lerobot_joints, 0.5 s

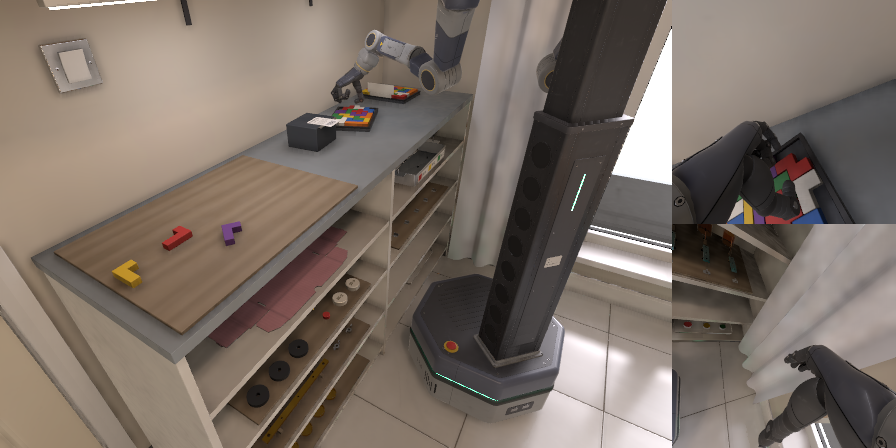R joints -24 17 143 51 25 -59 -136, 220 -331 625, -1 0 -100, 100 1 -1, 96, tips 15 -12 123, 21 106 124, 4 106 125, -13 107 122, -28 104 102. L joints -8 31 27 67 -40 -71 50, 569 359 910, 0 -2 -100, -45 -89 2, 30, tips 16 -16 107, 16 -78 107, 6 -43 74, -10 -40 65, -21 -40 59. Torso joints 718. Base. Camera -799 711 1327, 81 -17 -56, -23 -97 -4
{"right_j1.pos": -24.2, "right_j2.pos": 17.3, "right_j3.pos": 143.1, "right_j4.pos": 51.1, "right_j5.pos": 25.2, "right_j6.pos": -58.9, "right_j7.pos": -136.2, "right_grip.pos": 100, "right_thumb_x.pos": 15.0, "right_thumb_y.pos": -12.1, "right_thumb_z.pos": 123.1, "right_index_x.pos": 21.1, "right_index_y.pos": 105.7, "right_index_z.pos": 124.2, "right_middle_x.pos": 4.0, "right_middle_y.pos": 106.3, "right_middle_z.pos": 125.3, "right_ring_x.pos": -12.5, "right_ring_y.pos": 106.7, "right_ring_z.pos": 121.6, "right_little_x.pos": -28.1, "right_little_y.pos": 104.4, "right_little_z.pos": 102.2, "left_j1.pos": -8.4, "left_j2.pos": 31.4, "left_j3.pos": 27.2, "left_j4.pos": 67.1, "left_j5.pos": -40.1, "left_j6.pos": -70.6, "left_j7.pos": 50.1, "left_grip.pos": 31, "left_thumb_x.pos": 15.6, "left_thumb_y.pos": -15.9, "left_thumb_z.pos": 106.9, "left_index_x.pos": 16.1, "left_index_y.pos": -78.2, "left_index_z.pos": 107.4, "left_middle_x.pos": 6.3, "left_middle_y.pos": -43.1, "left_middle_z.pos": 74.3, "left_ring_x.pos": -9.9, "left_ring_y.pos": -40.1, "left_ring_z.pos": 65.3, "left_little_x.pos": -21.2, "left_little_y.pos": -39.7, "left_little_z.pos": 58.6, "t1.pos": 717.5, "forward.pos": 0.0, "left.pos": 0.0, "turn_left.pos": 0.0}

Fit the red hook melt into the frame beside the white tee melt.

{"right_j1.pos": -24.2, "right_j2.pos": 17.3, "right_j3.pos": 143.1, "right_j4.pos": 51.1, "right_j5.pos": 25.2, "right_j6.pos": -58.9, "right_j7.pos": -136.2, "right_grip.pos": 100, "right_thumb_x.pos": 14.9, "right_thumb_y.pos": -12.0, "right_thumb_z.pos": 123.1, "right_index_x.pos": 21.1, "right_index_y.pos": 105.6, "right_index_z.pos": 124.3, "right_middle_x.pos": 3.9, "right_middle_y.pos": 106.3, "right_middle_z.pos": 125.3, "right_ring_x.pos": -12.6, "right_ring_y.pos": 106.7, "right_ring_z.pos": 121.6, "right_little_x.pos": -28.2, "right_little_y.pos": 104.3, "right_little_z.pos": 102.2, "left_j1.pos": -8.5, "left_j2.pos": 35.5, "left_j3.pos": 26.4, "left_j4.pos": 74.4, "left_j5.pos": -40.1, "left_j6.pos": -80.4, "left_j7.pos": 43.8, "left_grip.pos": 31, "left_thumb_x.pos": 15.1, "left_thumb_y.pos": -15.8, "left_thumb_z.pos": 106.6, "left_index_x.pos": 15.8, "left_index_y.pos": -78.2, "left_index_z.pos": 107.0, "left_middle_x.pos": 6.4, "left_middle_y.pos": -43.2, "left_middle_z.pos": 73.7, "left_ring_x.pos": -9.9, "left_ring_y.pos": -40.1, "left_ring_z.pos": 65.9, "left_little_x.pos": -21.5, "left_little_y.pos": -39.2, "left_little_z.pos": 59.3, "t1.pos": 717.5, "forward.pos": 0.1, "left.pos": -0.1, "turn_left.pos": 0.0}
